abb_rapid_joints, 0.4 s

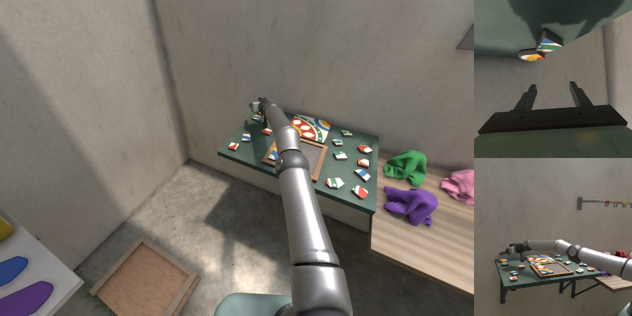R joints 1 79 21 21 7 16 151, 980 92 98, 90 23 -38, -25 97 0, 66. Torso joints 431. Camera 14 154 626, 72 4 -70, 5 -100 0
MoveAbsJ [0.5,78.8,20.9,20.9,6.5,15.8,150.6], vmax, fine, tool0;
g_MoveTo 66.5;
Set_torso [430.6];

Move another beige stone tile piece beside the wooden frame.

MoveAbsJ [0.5,78.5,21.3,20.7,5.4,16.3,151.4], vmax, fine, tool0;
Set_torso [385.3];
